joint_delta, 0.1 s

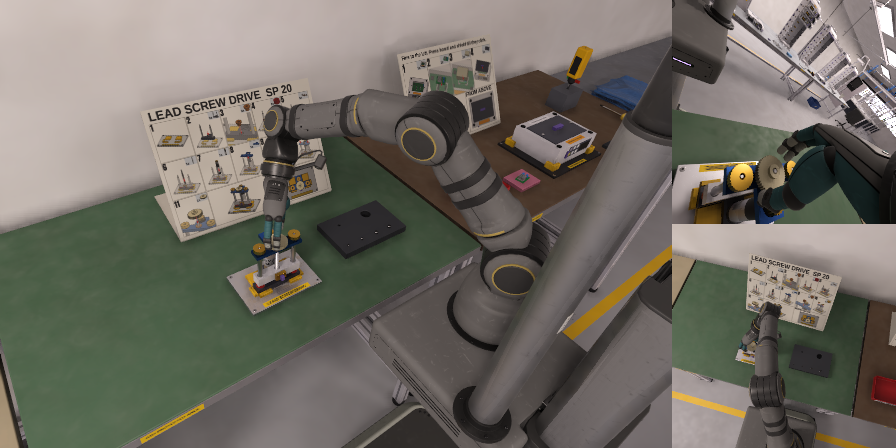R joints -33 38 -17 82 44 85 -130, 413 243 145, -2 1 -100, -70 71 2, 48, tips 12 9 105, 20 69 106, 6 69 105. Torso joints 588. Base. Camera -170 599 788, 57 -49 -66, -59 -80 9

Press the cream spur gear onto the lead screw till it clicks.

R501505501502501494495498t500502500i500499500m499499500 B500500500
